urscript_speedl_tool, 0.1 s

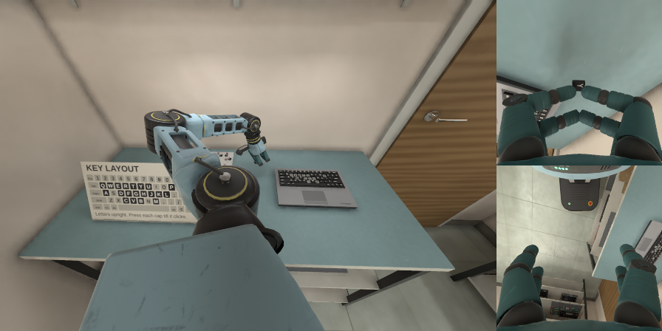R 230 139 -41, 0 100 0, -22 0 98, 112, tips 19 -66 131, 19 66 131, -19 66 131, -19 -66 131. L 57 517 597, 25 96 12, -43 0 90, 5, tips 19 10 110, 19 -12 110, -19 -6 108, -19 6 108. Base. Head 77 42. Camera 1375, 0 68 74, 100 0 0

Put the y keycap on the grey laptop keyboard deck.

speedl(in_tool([-0.003, 0.000, 0.001, 0.00, 0.00, 0.00]), a=5) # right
rq_move(0) # right
set_thumb([0.000, 0.000, 0.000]) # right
set_index([0.000, 0.000, 0.000]) # right
set_middle([0.000, 0.000, 0.000]) # right
set_ring([0.000, 0.000, 0.000]) # right
speedl(in_tool([-0.235, -0.158, 0.070, 0.16, 0.00, 0.51]), a=5) # left
rq_move(255) # left
set_thumb([0.000, 0.009, 0.009]) # left
set_index([0.000, -0.010, 0.010]) # left
set_middle([0.000, -0.014, 0.001]) # left
set_ring([0.000, 0.000, 0.000]) # left
set_base([0.000, 0.000, 0.00])
set_head([0.00, 0.00])
